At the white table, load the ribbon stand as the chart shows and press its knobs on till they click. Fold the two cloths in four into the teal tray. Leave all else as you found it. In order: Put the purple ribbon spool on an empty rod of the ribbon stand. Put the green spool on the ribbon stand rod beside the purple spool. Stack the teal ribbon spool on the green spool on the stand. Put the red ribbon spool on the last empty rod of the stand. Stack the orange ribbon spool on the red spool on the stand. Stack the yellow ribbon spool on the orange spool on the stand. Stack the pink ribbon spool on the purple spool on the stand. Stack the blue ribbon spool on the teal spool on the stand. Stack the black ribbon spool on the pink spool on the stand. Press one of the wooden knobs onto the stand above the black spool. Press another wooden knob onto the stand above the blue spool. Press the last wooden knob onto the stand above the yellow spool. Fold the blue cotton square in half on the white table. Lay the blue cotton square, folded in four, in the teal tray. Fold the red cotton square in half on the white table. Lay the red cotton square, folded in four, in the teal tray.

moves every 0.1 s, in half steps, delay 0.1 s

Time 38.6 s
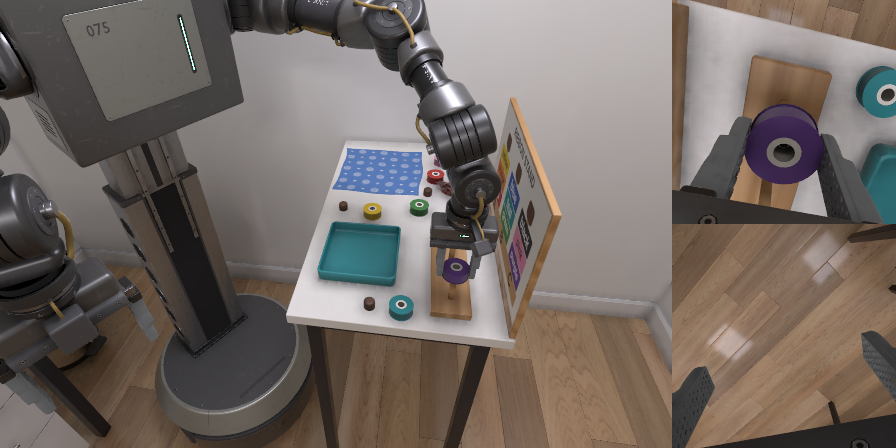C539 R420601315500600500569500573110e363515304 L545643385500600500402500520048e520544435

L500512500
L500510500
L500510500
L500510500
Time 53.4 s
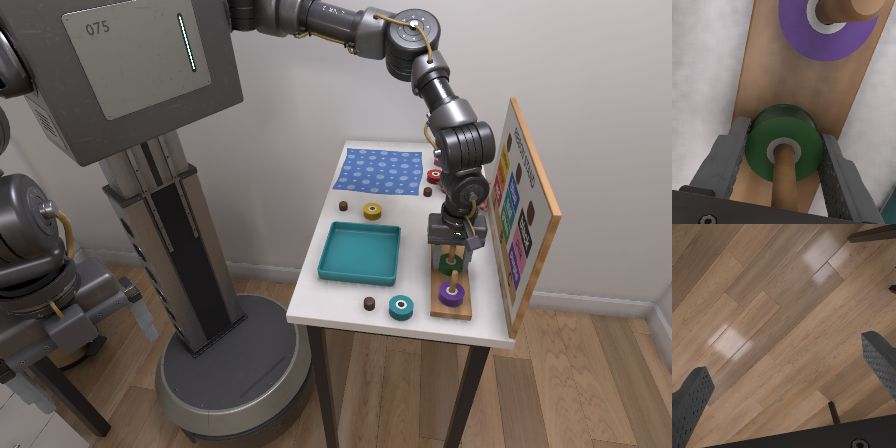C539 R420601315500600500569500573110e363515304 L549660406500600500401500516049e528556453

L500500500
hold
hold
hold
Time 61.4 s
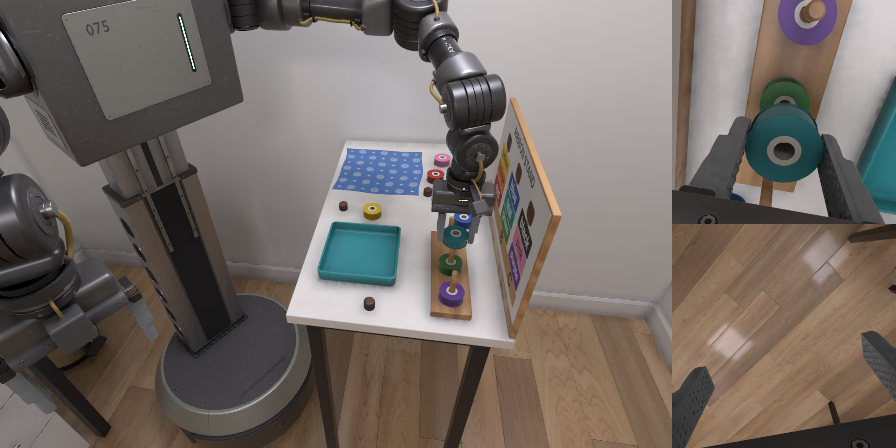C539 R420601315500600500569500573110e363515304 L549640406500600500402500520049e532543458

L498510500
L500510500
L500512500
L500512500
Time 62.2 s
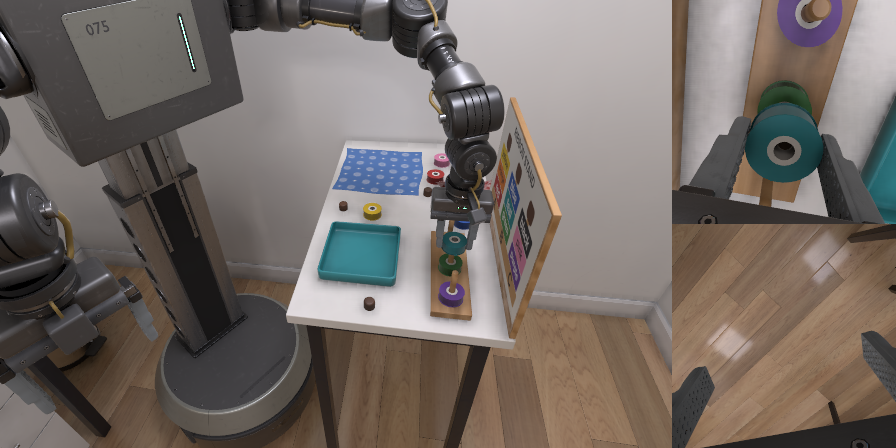C539 R420601315500600500569500573110e363515304 L549644406500600500402500520049e532546457

L500510500
L500510500
L500510500
L500512502
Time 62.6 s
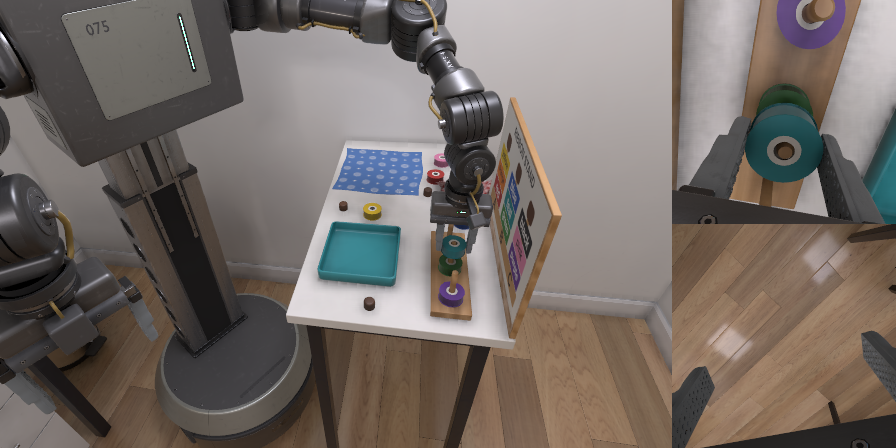C539 R420601315500600500569500573110e363515304 L549646406500600500402500520049e531547456

L500512502
L500510500
L500510500
L498510500
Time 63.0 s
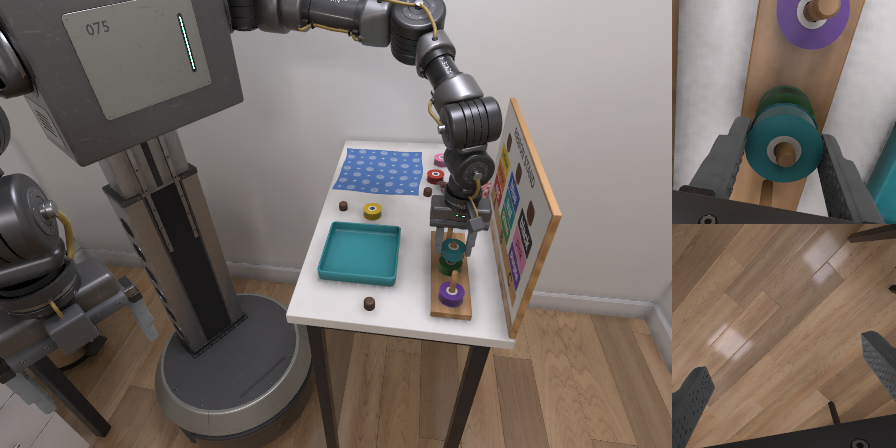C539 R420601315500600500569500573110e363515304 L549649406500600500402500520049e531549456

L498510500
L500510500
L500512500
L500512500
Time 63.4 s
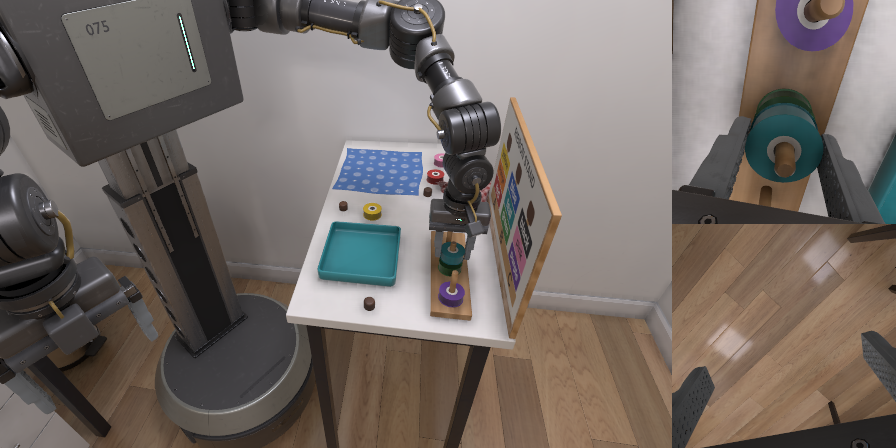C539 R420601315500600500569500573110e363515304 L549651406500600500402500520049e531551455

L500510500
L500510500
L500510500
L500510500
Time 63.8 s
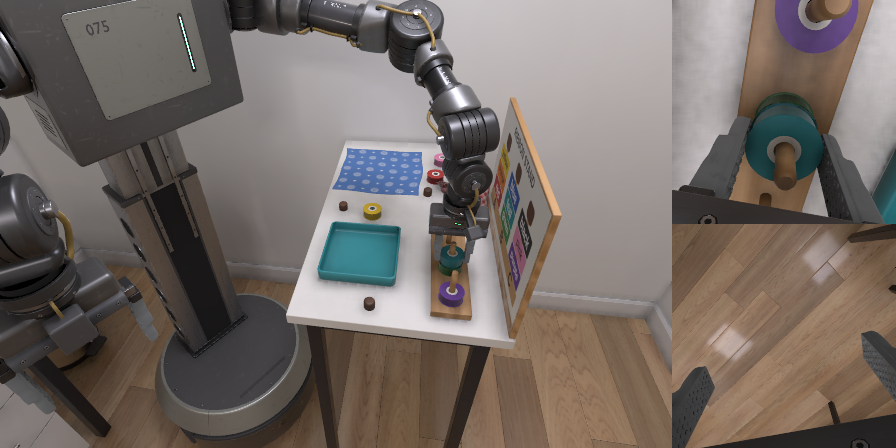C539 R420601315500600500569500573110e363515304 L549654406500600500402500520049e530552455

hold
L500500500
hold
hold
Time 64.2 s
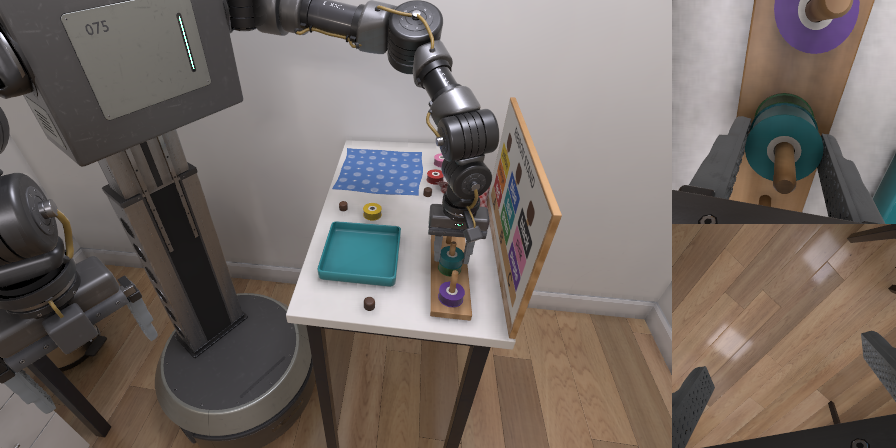C539 R420601315500600500569500573110e363515304 L549654406500600500402500520049e530553454

hold
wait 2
L500500500500500500515
hold
hold
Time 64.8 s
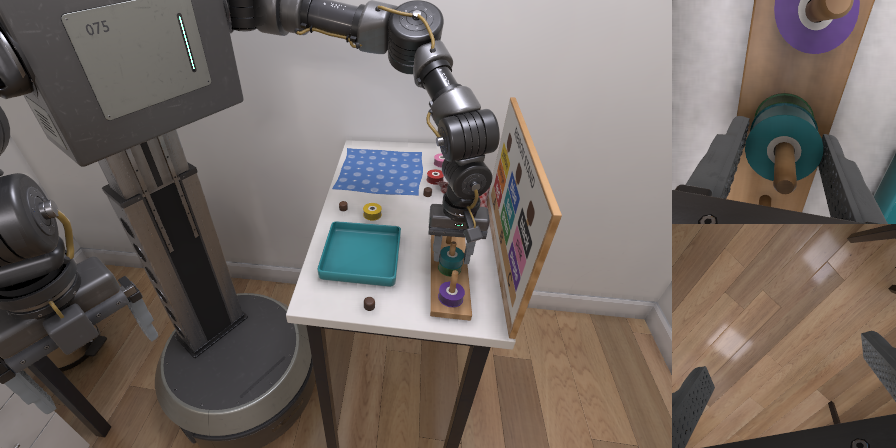C539 R420601315500600500569500573110e363515304 L549654406500600500402500520059e530553455

hold
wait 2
L500486500
L500470500
L500450500
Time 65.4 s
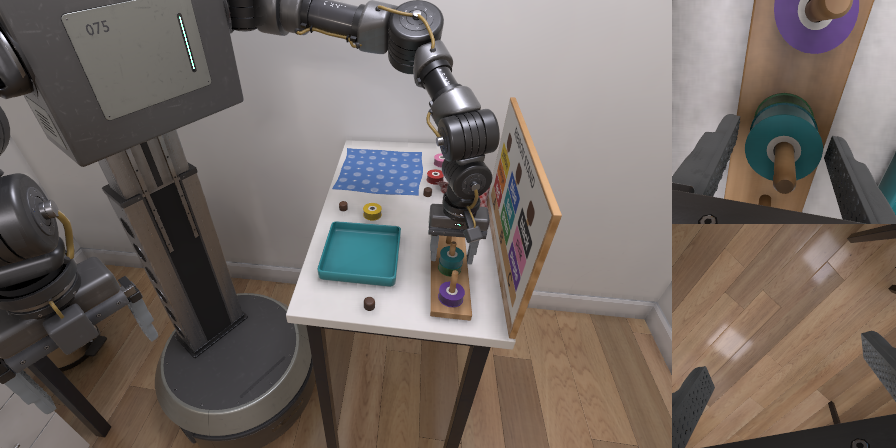C539 R420601315500600500569500573110e363515304 L549653406500600500402500520064e530552455

L498438504
L500422512500498500500
L502418529
L505446559500496500500
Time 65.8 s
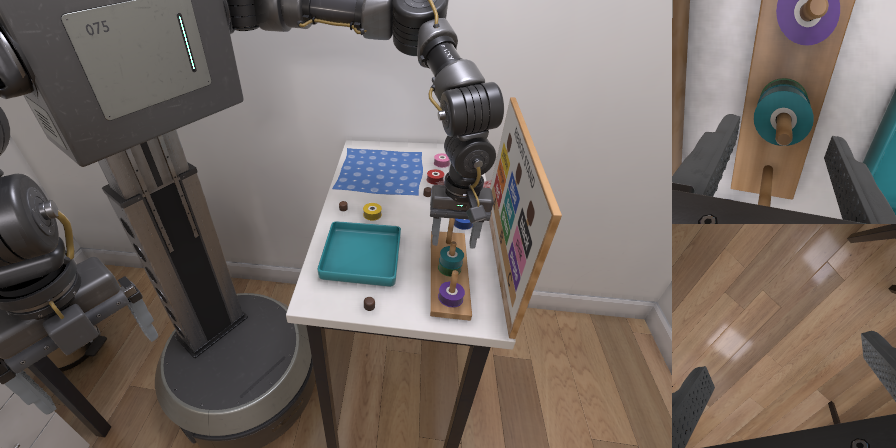C539 R420601315500600500569500573110e363515304 L549640407500600500402500519064e533544459

L505480587500494500500
L507500602500492500500
L509504602500492500497
L507506602500492502500
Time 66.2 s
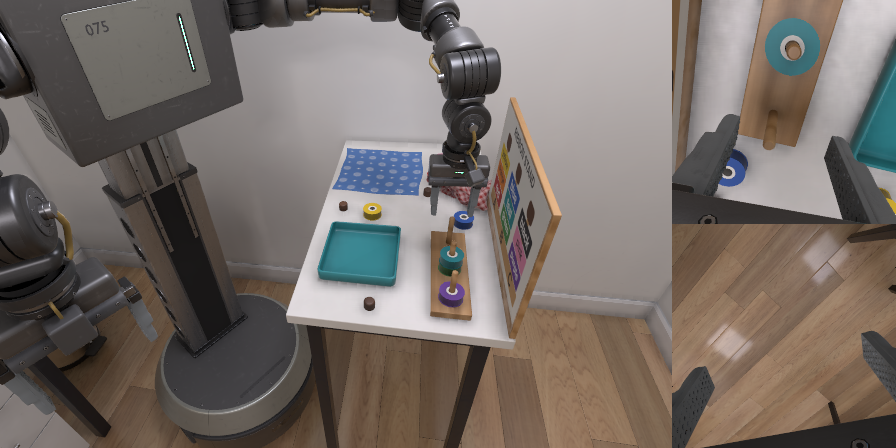C539 R420601315500600500569500573110e363515304 L550633422501600500401501515064e537539476

L508504600500492502500
L509506602500492500500
L510508600500492500500
L512512600502492500500
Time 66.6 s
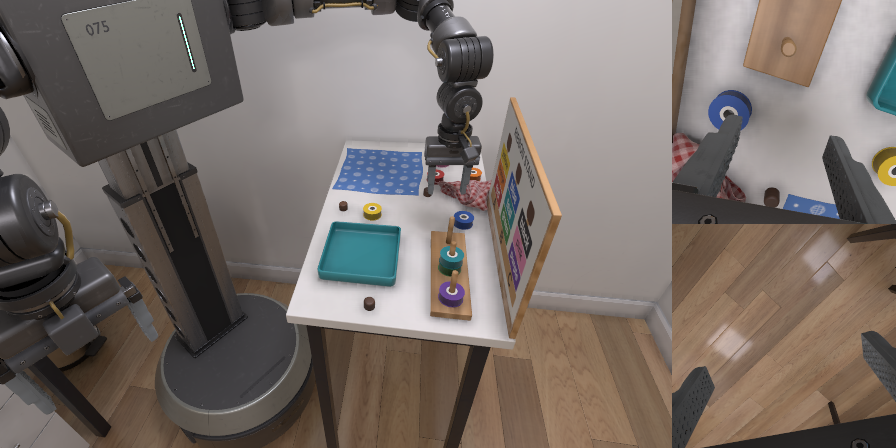C539 R420601315500600500569500573110e363515304 L552635444500600499400501510061e538539497

L514514600502492500500
L514514600500492500500
L514514600500492500500e480498576
L514514600500492500500
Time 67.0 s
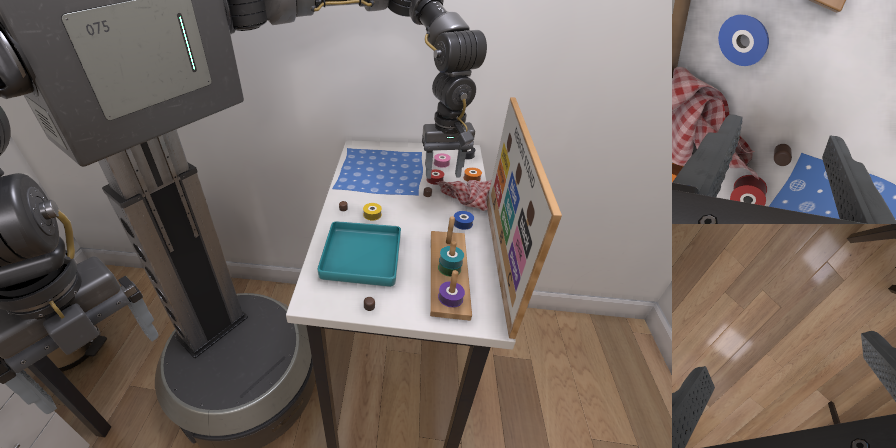C539 R420601315500600500569500573110e363515304 L555637465500600500400500504061e535540515

L516516599500494500500
L514526597500494500500
L513538592
L510550584500496500500
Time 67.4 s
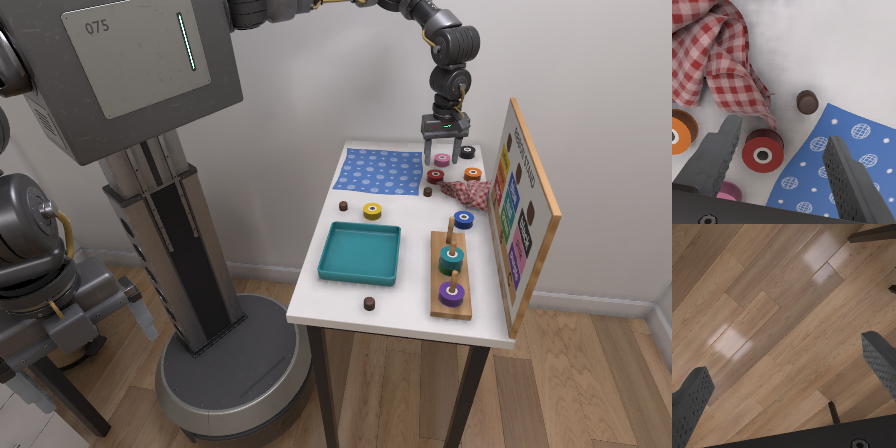C539 R420601315500600500569500573110e363514304 L558641486500600499400500499061e530540530

L509560574
L506564545
L504564519
L502554502
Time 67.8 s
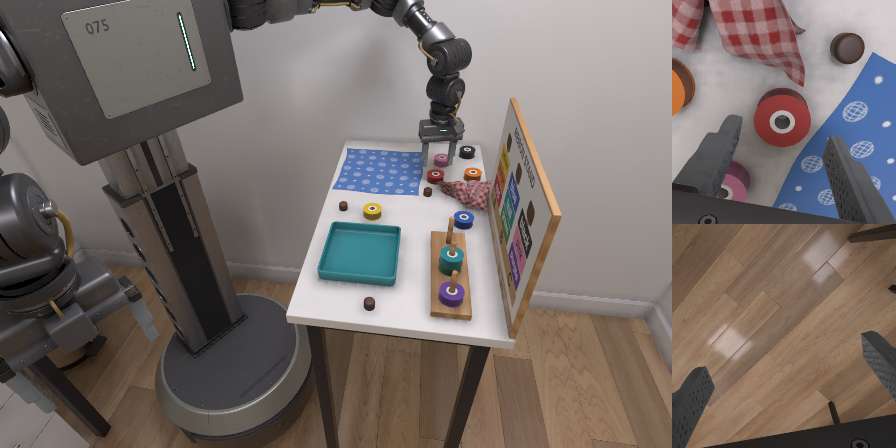C539 R420601315500600500569500573110e363514304 L560653501500600499400500497061e527545535

L500540500
L500526498
L498520500
L500514500
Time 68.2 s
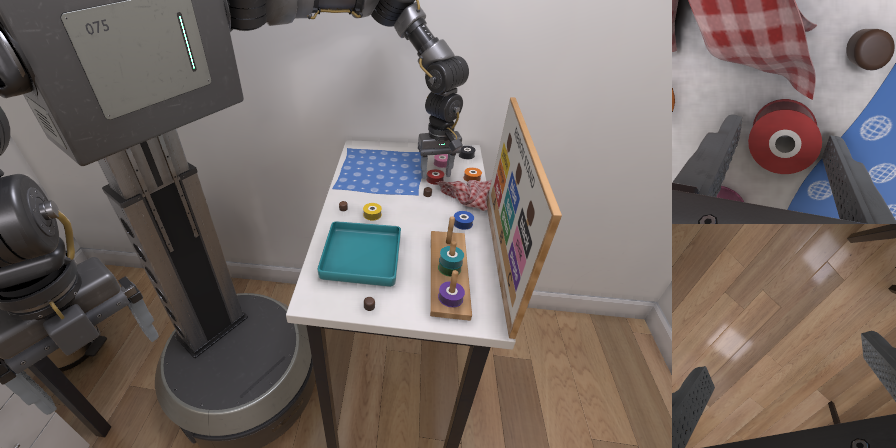C539 R420601315500600500569500573110e363514304 L560663501500600500400500497061e528549531

L500510500
hold
hold
hold
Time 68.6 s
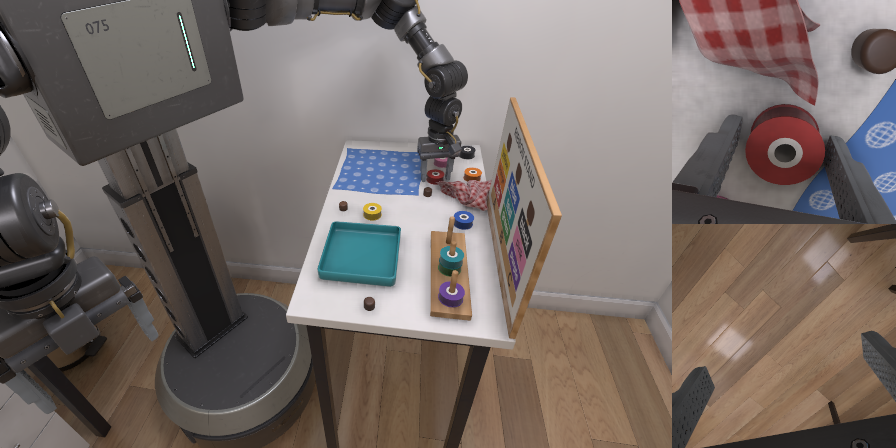C539 R420601315500600500569500573110e363514304 L560665501500600500400500497061e529550530

L500500500500500500496
hold
hold
L500500500500500500496
hold
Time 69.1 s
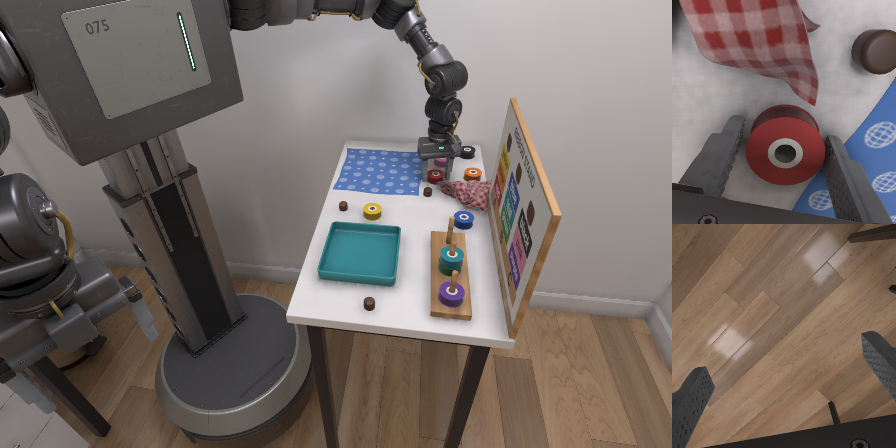C539 R420601315500600500569500573110e363514304 L560665501500600500400500497057e529550530

L498500500500500500496
hold
L500500500500500500496
hold
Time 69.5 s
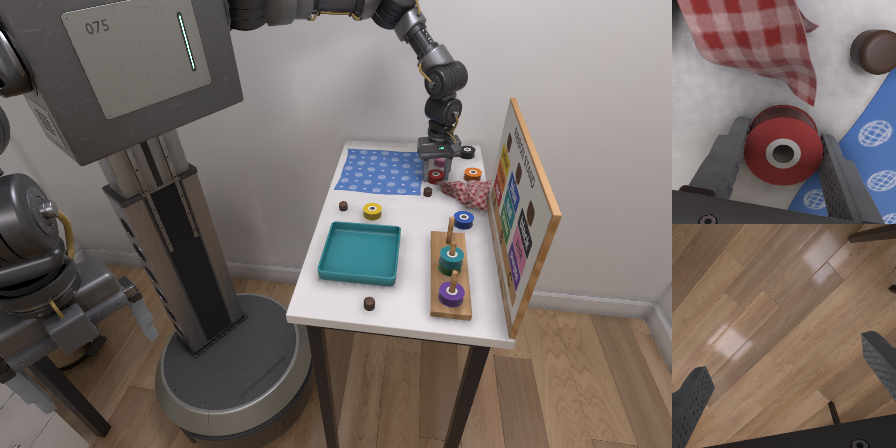C539 R420601315500600500569500573110e363514304 L560665501500600500400500497049e529550530

hold
hold
L500500500500500500496
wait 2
L500486500
L500470500
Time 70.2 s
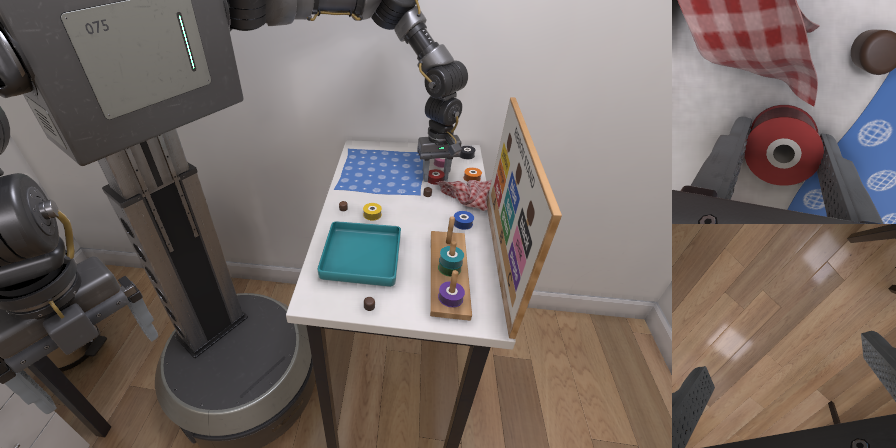C539 R420601315500600500569500573110e363514304 L560665501500600500400500497048e529550530

L500452498
L499442492
L496436467
L494438439e510474485
